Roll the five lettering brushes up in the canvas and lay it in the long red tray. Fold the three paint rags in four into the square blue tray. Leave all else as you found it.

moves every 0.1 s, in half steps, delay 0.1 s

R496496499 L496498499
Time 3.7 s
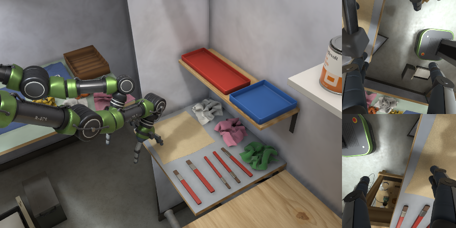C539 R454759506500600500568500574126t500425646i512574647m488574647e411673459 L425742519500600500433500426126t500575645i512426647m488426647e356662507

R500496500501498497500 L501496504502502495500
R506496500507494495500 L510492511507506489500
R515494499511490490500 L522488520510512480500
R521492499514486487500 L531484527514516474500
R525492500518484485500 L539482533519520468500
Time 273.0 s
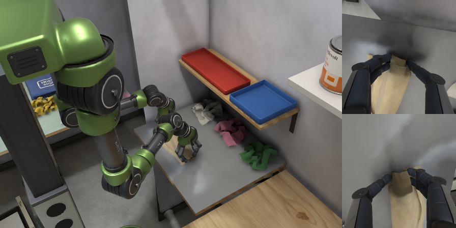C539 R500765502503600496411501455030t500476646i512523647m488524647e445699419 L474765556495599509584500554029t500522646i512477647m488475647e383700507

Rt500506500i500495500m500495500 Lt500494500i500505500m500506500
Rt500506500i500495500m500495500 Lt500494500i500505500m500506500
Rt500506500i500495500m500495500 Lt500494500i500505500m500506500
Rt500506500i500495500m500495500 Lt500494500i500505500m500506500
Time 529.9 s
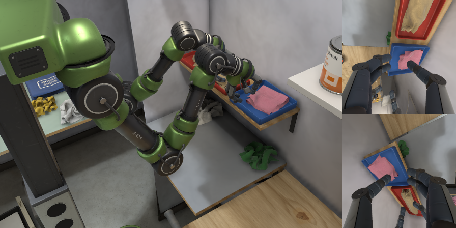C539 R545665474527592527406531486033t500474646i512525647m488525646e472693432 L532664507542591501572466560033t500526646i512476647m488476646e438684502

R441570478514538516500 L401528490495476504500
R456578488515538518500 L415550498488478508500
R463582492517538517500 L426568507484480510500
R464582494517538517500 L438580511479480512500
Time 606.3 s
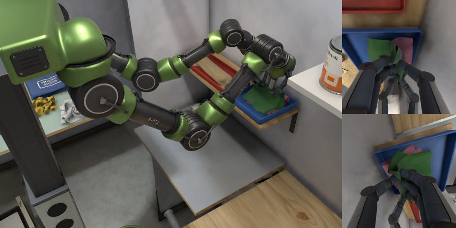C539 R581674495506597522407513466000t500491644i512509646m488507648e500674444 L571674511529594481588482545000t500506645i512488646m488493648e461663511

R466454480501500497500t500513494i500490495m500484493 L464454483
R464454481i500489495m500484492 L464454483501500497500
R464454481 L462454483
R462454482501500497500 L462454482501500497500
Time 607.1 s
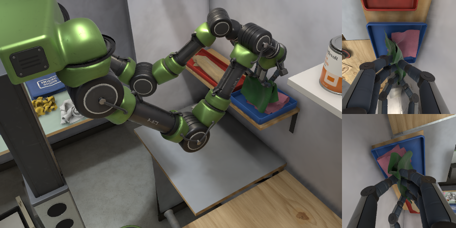C539 R570660489508597523407516467000t500491644i512508646m488507648e499674444 L561660505532593483587478545000t500506645i512488646m488493648e459665507

R477472489 L476472492502500499500
R483482493 L483482495
R490490497 Li500504498
Lt500491496i500506498m500513495
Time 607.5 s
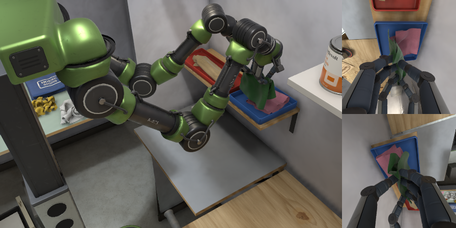C539 R567656488509597524407517467000t500491644i512508646m488507648e500674444 L558656504533593484587478544000t500506645i512488646m488493648e459665506

Lt500489495i500507497m500514494
Lt500488494i500508497m500515493
Lt500486493i500509496m500516492
Lt500485492i500510496m500517492
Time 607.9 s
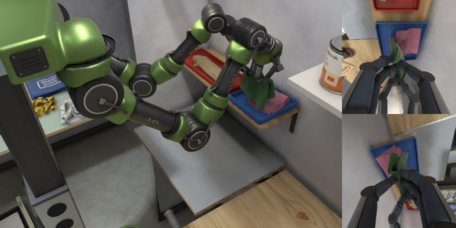C539 R567656488509597524407517467000t500491644i512508646m488507648e500674444 L558656504532593483587478544000t500506645i512489646m488493648e459665506

hold
hold
hold
hold
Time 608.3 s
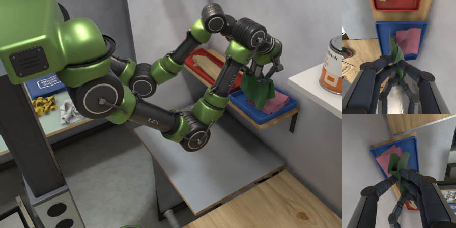C539 R567656488509597524407517467000t500491644i512508646m488507648e500674444 L558656504532593483587478544000t500506645i512489646m488493648e459665506

hold
hold
hold
hold
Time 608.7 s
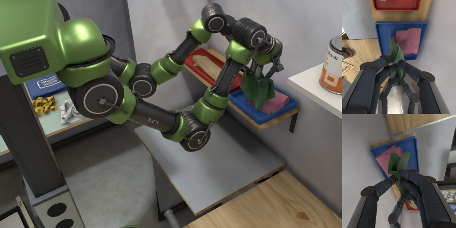C539 R567656488509597524407517467000t500491644i512508646m488507648e500674444 L558656504532593483587478544000t500506645i512489646m488493648e459665506

hold
hold
hold
R496498501501500497500 L496498501501500497500
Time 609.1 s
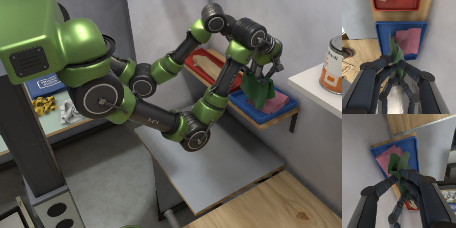C539 R567656488509597524407517467000t500491644i512508646m488507648e500674444 L558656504532593483587478544000t500506645i512489646m488493648e459665506

R501498502504500492500 L499500504504500492500
R504500505508500487500 L505500509506500487500
R507500508512500479500 L513500512510500482500
R510500509514500472500 L520502516515502476500
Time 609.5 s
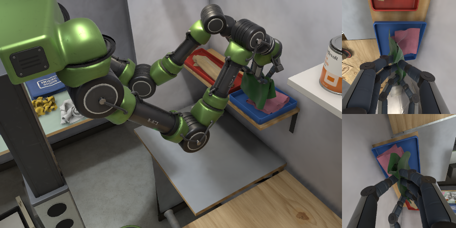C539 R568656488513596526408521467000t500491644i512508646m488507648e498676443 L558656504536592485586473544000t500506645i512489646m488493648e458667506

R513502512517500469500 L523504517517502471500
R515504512518500466500 L523504517517502469500
R515504514518500466500 L523504517516500467500
R515506514517500464500 L522506515516500467500
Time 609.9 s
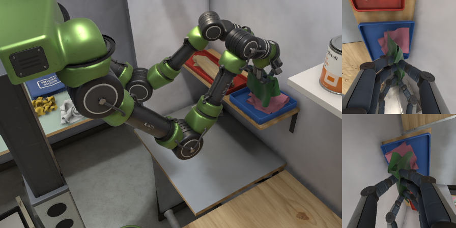C539 R571657490528589534413539469000t500491644i512508646m488507648e491682440 L563657507550587493581457540000t500506645i512489646m488493648e453671506

R515508512517500464500 L520510514516500467500
R514512510515500465500 L517512513514500468500
R516514509515500465500t500511495i500491496m500486494 L515516512514500468500
R516516509515500465500t500513494i500490496m500485493 L514516510514500468500
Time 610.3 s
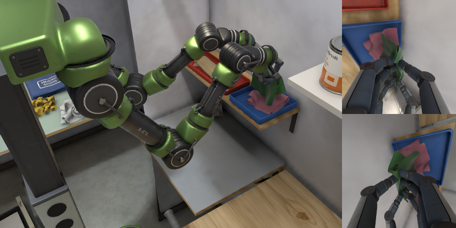C539 R574658492545579542423558474000t500491644i512508646m488507648e483688435 L567658509564577500572440536000t500506645i512489646m488493648e447677506

R513516508516500467500t500514493i500489495m500484492 L512514509515500469500
R511514507515500469500 L511514507514500472500
R510512505512500475500 L509512507510500475500
R508508504510500480500 L506510506508500480500
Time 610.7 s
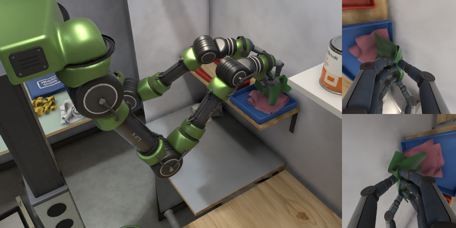C539 R577660494558566548434572479000t500491644i512508646m488507648e475692431 L570660511576565505561427530000t500506645i512489646m488493649e442681506

R505506502505500485500 L503506503
Rt500512494i500491496m500485493
R498500501t500514493i500489495m500484492
L496498501
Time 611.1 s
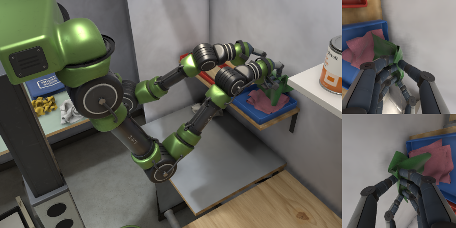C539 R579661494562560550440578481000t500491644i512508646m488507648e472693430 L571661511580560507556422528000t500506645i512489646m488493649e440683506

Rt500509496i500493497m500488495 Lt500490496i500506498m500514494
Rt500505498i500496498m500491496 Lt500494498i500503499m500511496
hold
Lm500511495
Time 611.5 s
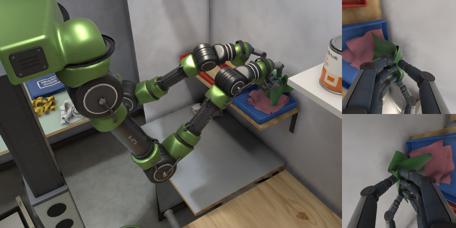C539 R579661494563560550440578481000t500491644i512509646m488507648e472693430 L571661511580560507556422528000t500506645i512488646m488493649e440683506

Lt500493497
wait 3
R483494493498500507500 L481494494498500505500
R466490487495500515500 L466490487494500513500
R447484476489500523500 L445484477491500522500
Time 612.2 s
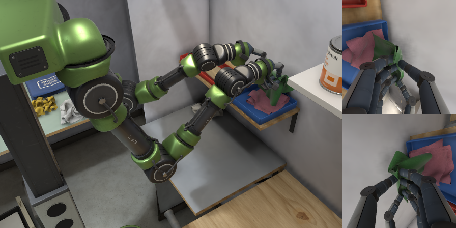C539 R578661494561561550439577481000t500491644i512509646m488507648e472693430 L570661511579561507557423529000t500506645i512488646m488493649e440683505

R433480471487498530500 L431482471487500530500
R422478466484498533500t500507498i500494498m500490496 L422480466486500532500
R420480465485500535500t500508496i500493497m500488495 L418482465485500535500t500491496i500505498m500512494
R416486466485500535500t500510495i500492496m500487494 L416488466487500534500t500490495i500507497m500514493
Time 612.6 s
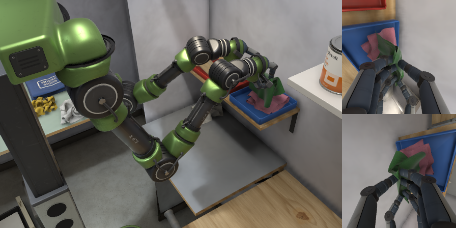C539 R568659489551573546428565476000t500491644i512509646m488507648e475692431 L560659506569572502568434534000t500506645i512488646m488493649e441682504

R415494468486500532500t500511495i500491496m500486493 L415494468486500532500t500488494i500508497m500515493
R414504471486500528500t500513494i500490496m500485493 L414504471488500527500t500487493i500509496m500516492
R412512473489500523500i500489495m500484492 L413512475489500523500t500486493i500510496m500517492
R412520473490500520500 L411518476492500520500t500485492m500518491
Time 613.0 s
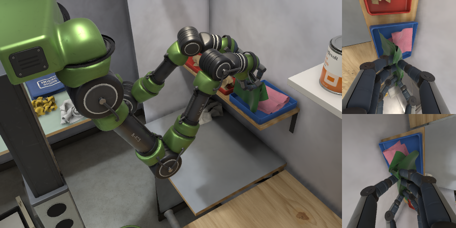C539 R555659484537584540418550471000t500491644i512508646m488506648e476692432 L547659500556583496577449538000t500506645i512489646m488493649e440683502

R411524476491500518500 L412524478491500518500
R414532479491498518500 L415530481493500517500i500510496
R421540485493498517500 L421540487493498517500
R432554494493498515500 L433554496495498515500
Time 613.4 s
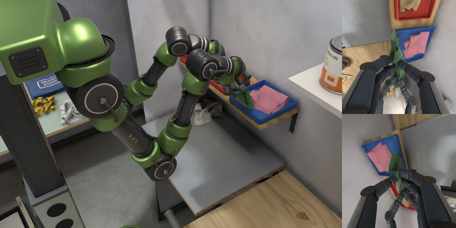C539 R541663480529589536414540469000t500491644i512508646m488506648e470694430 L533663497548587493582459540000t500506645i512489646m488493649e434686501

R444566505494496513500 L443566505494496513500
R456576513493496511500 L454574514495496510500
R462582520495494510500 L460580520495496510500t500487494i500508497m500516493
R468584524496494508500 L466582523497496510500t500489495i500507497m500515493
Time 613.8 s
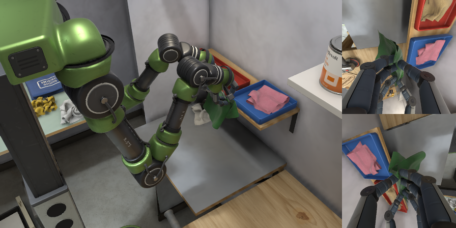C539 R531675481521592533412532466000t500491644i512508646m488506648e460697426 L524675497541591490584466543000t500506645i512489646m488493649e425691503

R470586523496494508500 L466582523497496510500t500487494i500508497m500516493
R470584523496494508500 L467582522496494508500t500492496i500504498m500512494
R470586523496494508500 L467582522496494508500t500493497i500503499m500511495
R473586524496494508500 L469584521496494508500
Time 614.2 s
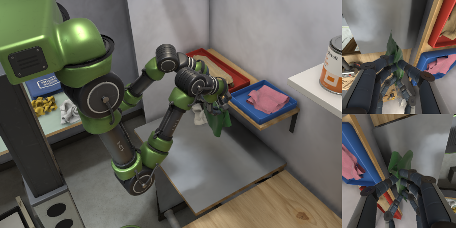C539 R527687484516594531412528463000t500491644i512508646m488506648e452699420 L519687501537592490584471546000t500506645i512489646m488493649e415695505

R475586526496494508500 L471584525496496508500
R482586527 L478586527498496507500
R490584531499496504500 L487584530
R501584534499496503500 L499584532
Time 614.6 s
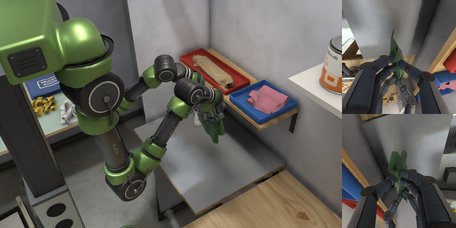C539 R524701488512595530412524459000t500491644i512508646m488506648e446699416 L515701504534593489584475548000t500506645i512488646m488493649e406697507

R508582535501496502500 L506584534501498502500
R513582538500496500500 L511582537t500492497i500505498m500512495
R515582537502496499500 L511582538502498499500t500493497i500504498m500511495
R515582537502496499500 L513580538502498499500t500492497i500505498m500512495
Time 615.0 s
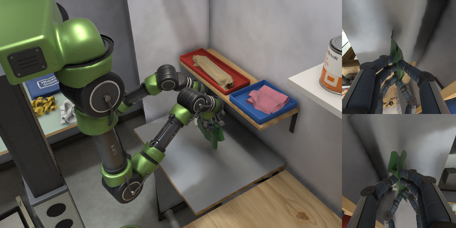C539 R526716495510595530413522457000t500491644i512508646m488506648e446699416 L517716511533594489584476549000t500506645i512488646m488493649e402698508

R515580537502496499500 L511582537t500493497i500504498m500511495
R513576536 L512578534502498499500t500492497i500505498m500512495
R514570533500496500500 L509572533t500491496i500506498m500513494
R512558528 L508560529502498499500t500493497i500504498m500511495
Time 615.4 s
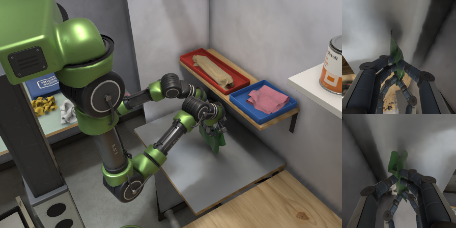C539 R528728500509595530413523456000t500491644i512508646m488506648e447699417 L519728516533594490583476550000t500506645i512488646m488493649e401698509

R509546520 L505546521
R505528513 L503528514
L500514506
hold
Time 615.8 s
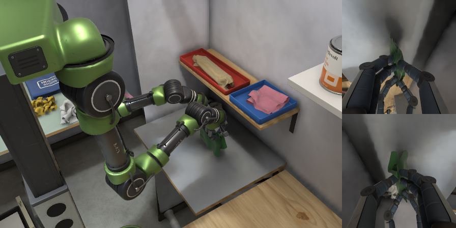C539 R529735504508595530414522455000t500491644i512508646m488507648e448699419 L520735520533594491583476550000t500506645i512488646m488493649e401698509

Rt500509496i500493497m500488494
R497498499t500505498i500496498m500491496
hold
hold
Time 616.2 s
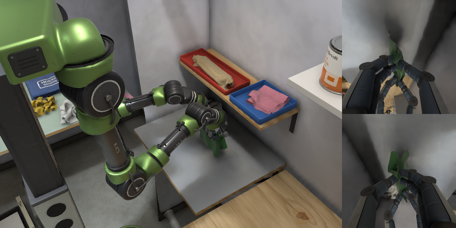C539 R529735504509595530414522455000t500491644i512509646m488506648e448699419 L520736520533594491583475550000t500506645i512488646m488493649e401698509

hold
R499500498 L499498498
hold
hold
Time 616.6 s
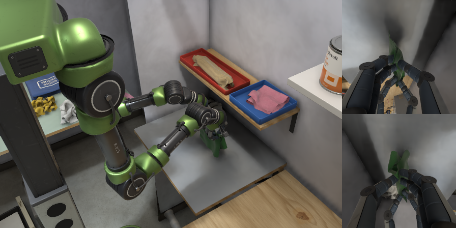C539 R530736504509595530414522455000t500491644i512509646m488506648e448699419 L520736520533594491583475550000t500506645i512488646m488493649e401698509

R499498498
hold
hold
hold
R494506496 L495508498
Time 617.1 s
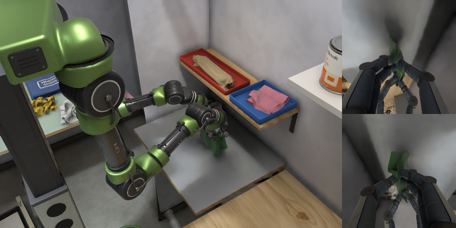C539 R530736504509595530414522455000t500491644i512509646m488506648e448699419 L520735520533594491583475550000t500506645i512488646m488493649e401698509

R489514493502500499500 L490516495
R483526489 L484528491501500502500
R479534488 L479532488
R476536485 L476534485
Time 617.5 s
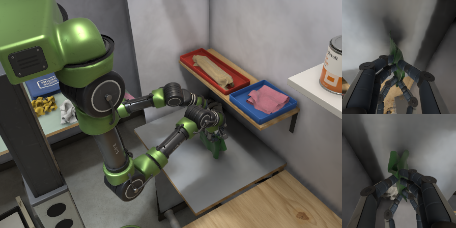C539 R527740502509595531414523455000t500491644i512509646m488506648e446699417 L518740518532594491583476550000t500506645i512488646m488493649e400699509

R473536484 L471534485
R468530481 L468532481501500502500
R463526479498500501500 L466526480
R460520478 L460522478499500503500
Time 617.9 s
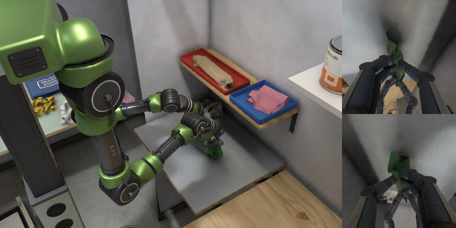C539 R523744500509595531414523455000t500491644i512509646m488506648e442700413 L514744516532594492583476550000t500506645i512488646m488493649e395699509

R460518476499500503500 L460518476
R460516476499500503500 L460516476499500503500
R460514476499500503500 L460516476499500503500
R460516476499500503500 L459516478497500503500
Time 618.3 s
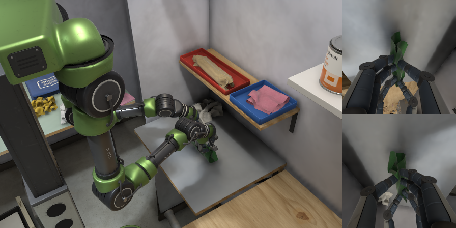C539 R517747496508595530414521455000t500491644i512509646m488506648e438699409 L508747512531595491584478550000t500506645i512488646m488493649e390700508

R460518476497500503500 L459518478497500503500
R462520477498500505500 L460518478498500505500
R462520477498500505500 L460522478498500505500
R462522477498500505500 L463522479498500505500
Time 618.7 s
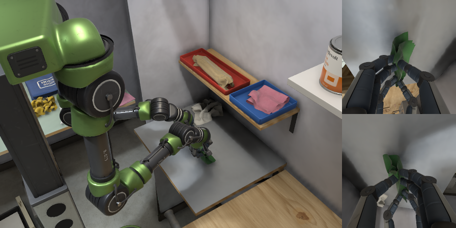C539 R511751492505596529413519454000t500491644i512509646m488506648e434699404 L502751508529595490584480550000t500506645i512488646m488493649e385700508

R462524477498500505500 L463524479498500505500
R465524478496500506500 L463524479498500505500
R465526478496500506500 L463526479496500506500
R465524478496500506500 L463526479496500506500
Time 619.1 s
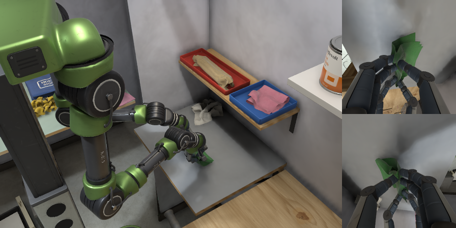C539 R506755489503596527413515454000t500491644i512509646m488506648e432698401 L496755505526596488585483551000t500506645i512488646m488493649e381699509

R463524479496500506500 L463526479496500508500
R463524479496500508500t500506498i500495498m500490496 L463524479496500508500t500492497i500505499m500512495
R463524479496500508500t500505498m500491496 L463524479496500508500t500493497m500511495
R465522478496500508500 L464522481494500508500
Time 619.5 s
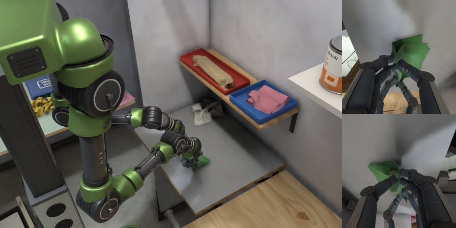C539 R500759486499597525412511454000t500491644i512509646m488506648e430697398 L490759502522597486585488551000t500506645i512488646m488493649e377699509

R467520480496500508500 L466520482
R473516484496500506500 L471518485496500506500
R478514486t500506498m500490496 L476514487498500505500
Rt500505498m500491496 Li500505498m500512495
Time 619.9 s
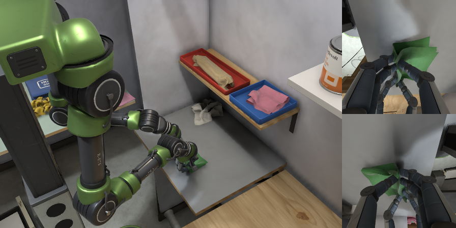C539 R495762483496597523412507453000t500491644i512509646m488506648e428697396 L486762499519597484585492551000t500506645i512488647m488493649e375699510

R492504494 L492504494i500504498m500511495
hold
hold
hold
hold
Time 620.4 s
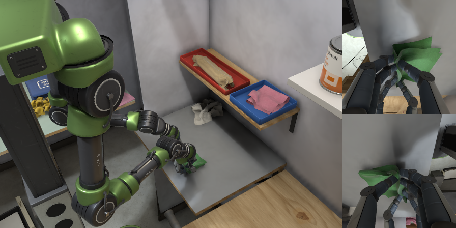C539 R494762482495597523412507453000t500491644i512509646m488506648e428697395 L485763498518597483586493551000t500506645i512488646m488493649e375699510

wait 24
R494500496502500495500 L493500498502500495500
R487500492507500489500 L485500495506500487500
R478500486512500481500 L477500489512500479500
R471500483515500476500t500506498m500490496 L471500483514500474500t500491496i500506498m500513495
R467500480517500471500t500508497i500494498m500489495 L466500482517500471500t500490495i500507497m500514494
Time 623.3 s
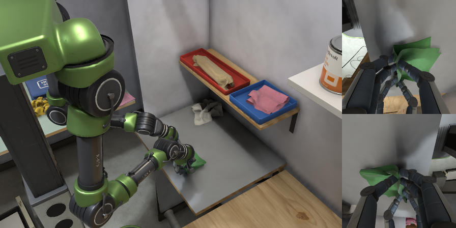C539 R493763481502596526412514454000t500491644i512509646m488506648e425695389 L483763497525596487585485551000t500506645i512488646m488493649e370698512

R467500480517500469500t500509496i500492497m500488494 L466500480517500471500t500488494i500508497m500515493
R467500480519500468500t500511495i500491496m500487493 L466500482519502468500t500487493i500509496m500516492
R468502481519500470500t500512495i500490496m500485493 L467502484519502468500t500485493i500510496m500518492
R468504481519498470500t500514493i500489495m500484492 L467504484519502468500t500485492m500518491
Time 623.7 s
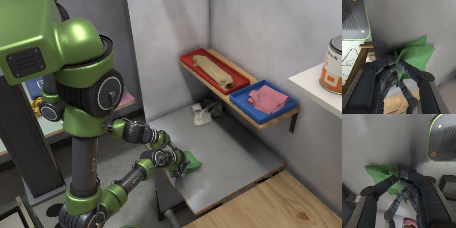C539 R488763478518592535416533456000t500491644i512508646m488507648e424691378 L479763494540592496581467549000t500506645i512489646m488493649e363696518

R469506483519498470500 L469504485519500468500i500510496
R471506483519500468500 L471506485519500468500
R473506484519500468500 L471506485519500468500
R473504484519500468500 L471508485519500468500
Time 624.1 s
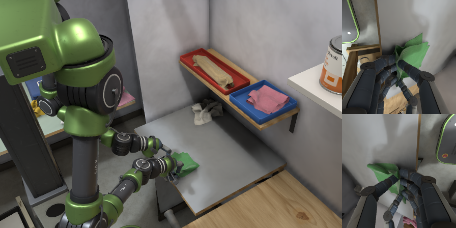C539 R484764476532584544423550460000t500491644i512508646m488507648e431688369 L474763492555583505574448544000t500505645i512489646m488493649e362695524

R476504485520500467500 L474508486519500468500
R476506485520500467500 L474508486519500468500
R476506485521500469500 L474508486519500468500
R476506485519500470500 L474508486517500471500
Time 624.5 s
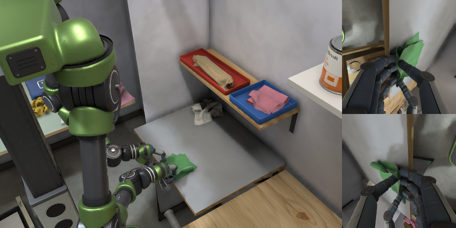C539 R480764474545572552434566466000t500491644i512508646m488507648e445688367 L471764490569571513563432538000t500505645i512490646m488493649e367695528

R476506487516500473500 L475506488516500473500
R481506488513500476500t500511495i500491496m500486493 L480506490513500476500
R484504491510500482500t500507498i500495498m500490496 L482504491510500482500
Rt500505498i500496498m500491496
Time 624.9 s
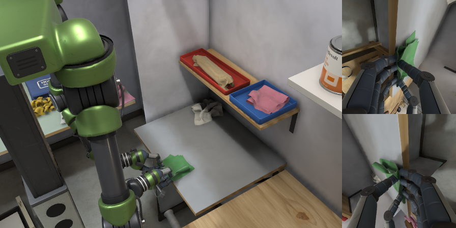C539 R477765472555560559444578472000t500491644i512508646m488506648e457689373 L467765488579559519552421531000t500505645i512490646m488493649e372696528

hold
hold
Rt500506498i500495498m500490496 L498500501
Rt500508497i500494498m500489495
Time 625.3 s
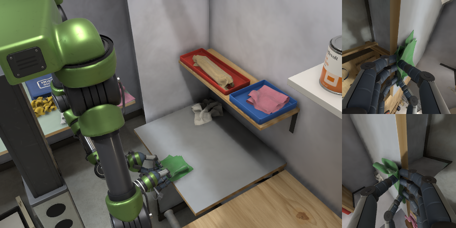C539 R476765471557557560447581474000t500491644i512509646m488506648e458690374 L466765487580556520550418530000t500505645i512490646m488493649e373697528

R499500498t500509496i500492497m500488494
Rt500507496i500494497m500490495 Lt500488494i500507497m500515493
Rt500499499i500502499m500500497 Lt500499498i500500499m500504496
Rt500490501i500510500m500511499 Lt500512500i500492500m500491497
Rt500487502i500512501m500515499 Lt500517501i500490501m500486498
Rt500488501i500511501m500514500 Lt500517501i500490501m500485499
Rt500494501i500506501m500507501 Lt500508501i500495501m500491501
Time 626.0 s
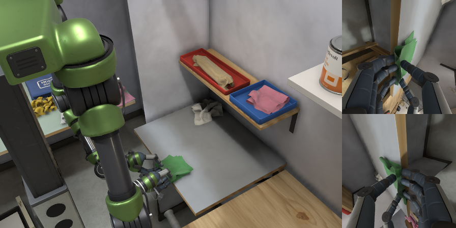C539 R476765471557557560447581474022t500479645i512519646m488519646e458690374 L466765487580556520550418530022t500520645i512481646m488482646e373697528

Rt500498500i500502500m500503500 Lm500497500
hold
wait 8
R498502501499502498500t500491500i500509500m500509500 L498502501502500499500
R496506499499502496500t500488500i500512500m500512500 L498502501502498499500
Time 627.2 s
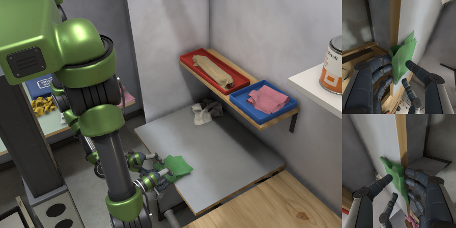C539 R476765471557557560447581474030t500476645i512523647m488523646e458690374 L466765487580556520550418530027t500523646i512479647m488479646e373697527

R496510499498504494500m500510500 L496504501
R496514499497504492500 L496506501502496499500
R499514503 L495508504504496499500
R503516503498502494500 L495508504504496499500
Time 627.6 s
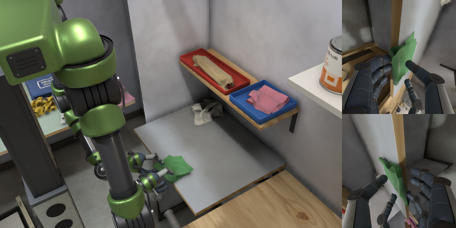C539 R475767471560555558449582474050t500466645i512533647m488533646e459691378 L466766488580555522549418529027t500523646i512479647m488479646e374697527

R508514504 L495506504504496499500
R508514506 L496506501504496501500
R508512506 L497506503
R508512506 L497506503502496499500
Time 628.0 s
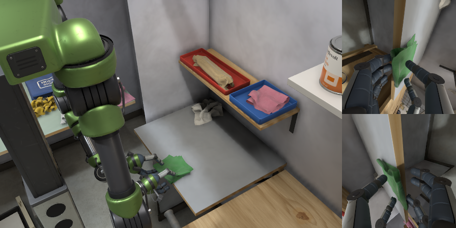C539 R477770472561555557450583474050t500466645i512533647m488533646e456692379 L465767488580555525548417528027t500523646i512479647m488479646e375697525

R508512504 L498504505
R506512504 L500502506502498499500
R506510504 L500502506
R504508505
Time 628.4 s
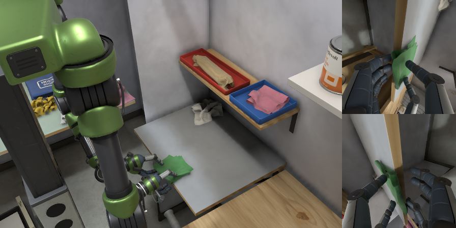C539 R478772473561555557450583474050t500466645i512533647m488533646e454693380 L465768489580554526547417528027t500523646i512479647m488479646e375697525

hold
hold
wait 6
R499502498
R500504500
